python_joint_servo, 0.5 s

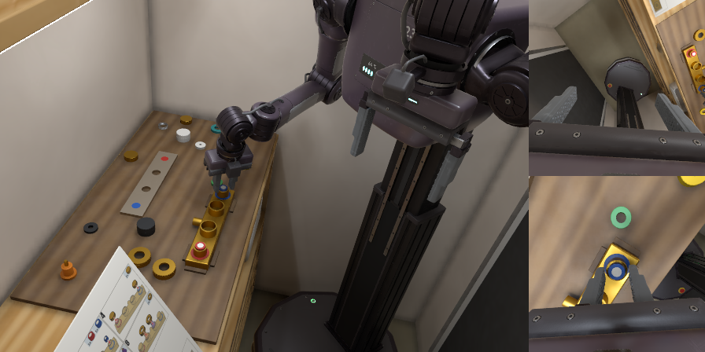R joints -25 18 -12 121 22 -97 94, 310 -262 71, -2 -16 -99, -99 13 0, 32. L joints 166 47 -132 126 -83 48 164, 354 230 481, 0 0 -100, 19 -98 0, 110. Torso joints 885. Base. Camera 786 507 809, -49 -62 -61, -83 54 11
right.servo_j([-0.434, 0.320, -0.207, 2.111, 0.385, -1.694, 1.638])
right.gripper.move(0.032)
left.servo_j([2.894, 0.826, -2.303, 2.191, -1.445, 0.841, 2.859])
left.gripper.move(0.110)
torso.move(0.885)
base.move(0.000, 0.000, 0.000)

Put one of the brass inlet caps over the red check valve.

right.servo_j([-0.413, 0.305, -0.137, 2.138, 0.379, -1.752, 1.571])
right.gripper.move(0.053)
